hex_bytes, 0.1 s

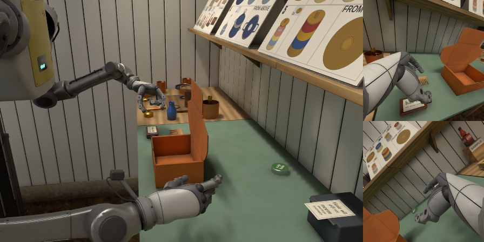R 39 369 621, 41 11 90, 90 -20 -39, 45, tips 12 8 134, 16 92 136, 7 47 80, -10 43 72. L -121 387 1210, 18 69 -70, -98 12 -14, 38, tips 13 -13 132, 16 -88 132, 7 -47 80, -11 -43 71. Base. Camera 1304, 0 35 94, 100 1 0

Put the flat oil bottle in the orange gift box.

7F389294E87B7587D5A2A7F76FD81A7F091081A7F58008287F57FF82875A8248457F96DF7EB986800800800800800800800800800800800800800800800
